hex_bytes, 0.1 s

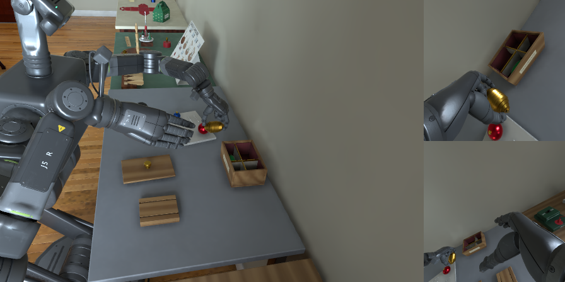R -74 385 608, 31 55 78, 92 4 -40, 96, tips 15 -12 123, 21 106 124, 4 106 125, -13 107 122, -28 104 102. L 61 666 1032, -9 99 9, -98 -10 15, 45, tips 15 -5 124, 15 -85 125, 6 -45 62, -10 -43 56, -22 -42 51. Base. Camera 782, 4 58 81, 100 -7 0

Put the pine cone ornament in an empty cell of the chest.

8008008008008008000008008008008008008008008008008008008008008008008597827E080D859689B01800800800800800800800800800800800800800800800800800800
